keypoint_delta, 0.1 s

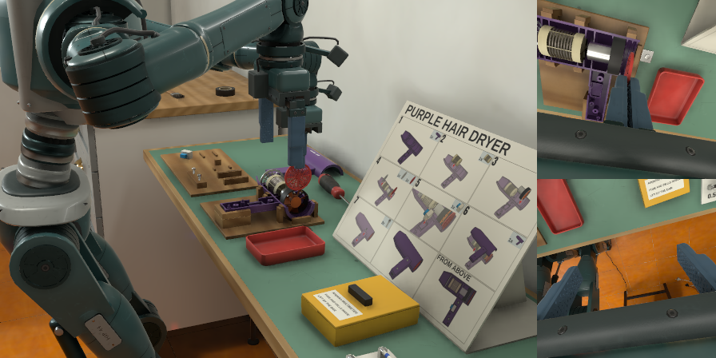R 18 287 941, 0 100 0, 34 0 -94, 110. L 61 416 1252, -1 100 1, 36 1 -93, 2. Base. Camera 543, 0 34 94, 100 0 0

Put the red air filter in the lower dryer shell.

R500500500 L503526496500500502503500494 B500500500
